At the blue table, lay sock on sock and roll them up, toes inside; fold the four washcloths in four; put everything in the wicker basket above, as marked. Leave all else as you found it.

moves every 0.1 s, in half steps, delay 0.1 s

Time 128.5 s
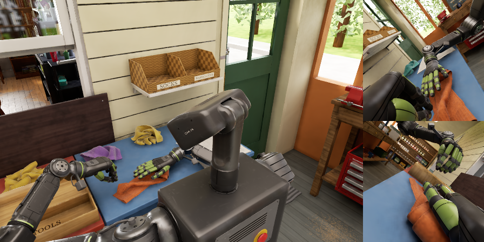C527 R467688471457586472428448453030t555604574i527643596m504653602r482645598l460623586e566673461 L433658441529591529436541435000t514457624i522448626m503450625r487449621l472447609e397635340

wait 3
R504498500 L504498500t500498499
L506498501
R504498500
hold
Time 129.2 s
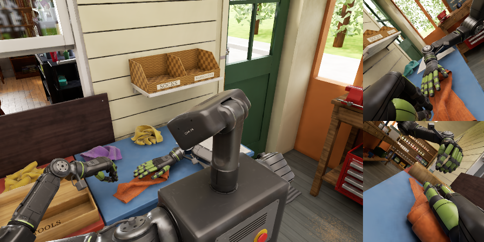C527 R467688471457586472428448453030t555604574i527643596m504653602r482645598l460623586e566673461 L433658441529591529435541436000t514457623i522448626m503450625r487449621l472447609e397635340

hold
R503492501 L504496502499502503500
R506484501501500497500 L506496506499504503500t500505501i500496501m500494501r500494501l499494501
R509472504504502495500 L510496512498506504500t500518501i501481502m499482501r500485501l499485501
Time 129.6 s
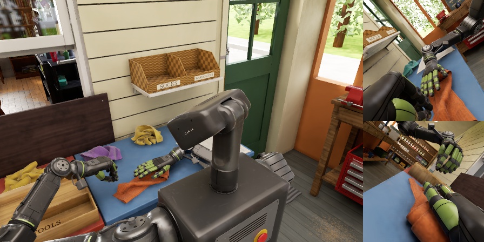C527 R468687471457586472428448453030t555604574i527643596m504653602r482645598l460623586e566673461 L433657442529592528434540436000t514457623i522448626m503450625r487449621l472446609e397635341

R512462504506504494500 L516498518496510505500t500525500i502477500m499479500r500476501l500479500
R518454505505504492500 L522496524494514506500t501521500i499482500m501485500r500482500
R524452508504504491500 L524496527493516507500i499490499m501488500r500489499l501490499
R534450512505510492500 L529496531494518509500t501504501i498496499m501493500l501494499e506488565
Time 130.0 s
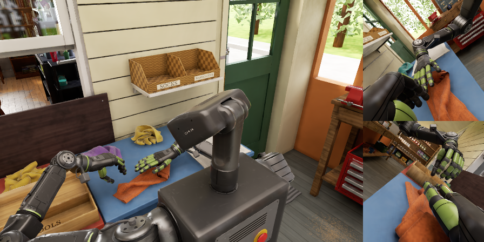C527 R472678473462589477424455454030t555604574i527643596m504653602r482645598l460623586e569668465 L437657447527594521427535442042t515483624i522424627m504427626r487424622l472424610e398635352

R545452514503514493500e547474515 L535496532495520510500t500501500
R555456515503516493500 L538496533494520513500r500499500
R562460515501516494500 L538498533494520513500
R566464515501516494500 L539498532495520510500
